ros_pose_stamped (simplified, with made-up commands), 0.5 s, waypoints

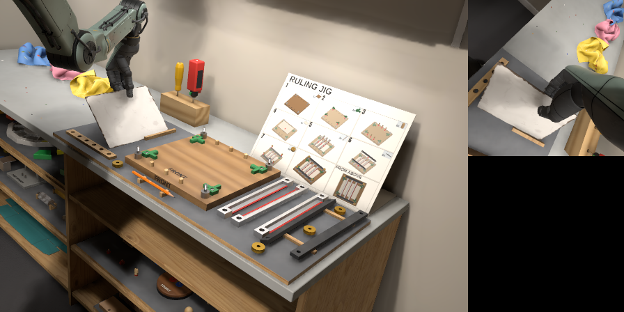R 601 259 892, 0 -47 -88, 2 88 -47, 15, tips 20 39 149, 27 72 151, 5 74 150, -16 82 145. Base. Camera -349 -937 1406, 72 55 -42, 65 -75 12
pose: {position: {x: 0.6005, y: 0.2587, z: 0.8917}, orientation: {x: 0.008, y: 0.970, z: -0.243, w: 0.001}}
gripper: {position: 0.0153}
thumb: {thumb_x: 0.0200, thumb_y: 0.0385, thumb_z: 0.1490}
index: {index_x: 0.0271, index_y: 0.0720, index_z: 0.1508}
middle: {middle_x: 0.0053, middle_y: 0.0738, middle_z: 0.1501}
ring: {ring_x: -0.0162, ring_y: 0.0818, ring_z: 0.1453}
base: {forward: 0.0000, left: 0.0000, turn_left: 0.000}

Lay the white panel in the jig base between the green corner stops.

pose: {position: {x: 0.6009, y: 0.2346, z: 0.9143}, orientation: {x: 0.011, y: 0.978, z: -0.209, w: -0.001}}
gripper: {position: 0.0019}
thumb: {thumb_x: 0.0194, thumb_y: 0.0482, thumb_z: 0.1480}
index: {index_x: 0.0271, index_y: 0.0732, index_z: 0.1497}
middle: {middle_x: 0.0052, middle_y: 0.0635, middle_z: 0.1493}
ring: {ring_x: -0.0163, ring_y: 0.0819, ring_z: 0.1453}
base: {forward: 0.0002, left: 0.0000, turn_left: 0.000}
